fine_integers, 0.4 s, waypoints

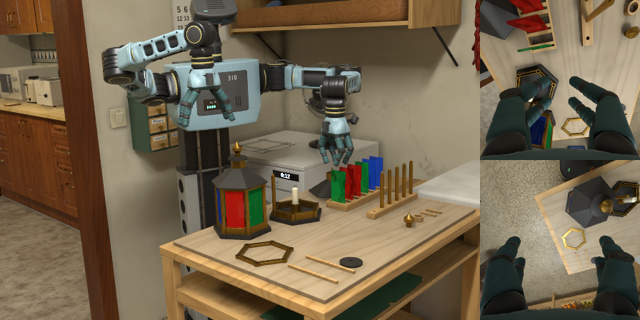R 524 -219 374, 0 0 -100, 0 100 0, 112, tips 19 -66 131, 19 66 131, -19 66 131, -19 -66 131. L 522 191 197, 0 -1 -100, 99 15 0, 26, tips 19 21 131, 19 -21 131, -19 -21 131, -19 21 131. Base. Camera 1913 -742 616, -89 39 -24, 42 91 -6
52408,-21903,37382,-2,-31401,-12,11170,1857,-6585,13116,1857,6569,13122,-1857,6569,13122,-1857,-6570,13121,52198,19136,19688,20391,23820,-168,2606,1864,2106,13079,1857,-2119,13111,-1857,-2121,13081,-1857,2147,13089,0,0,0

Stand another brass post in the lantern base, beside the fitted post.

52413,-21868,37371,-1,-31386,-12,11170,1857,-6583,13117,1857,6567,13123,-1857,6567,13123,-1857,-6567,13123,57535,30558,17669,20310,23935,-50,2604,1864,2112,13075,1857,-2128,13106,-1857,-2129,13075,-1857,2091,13083,-5,2,5
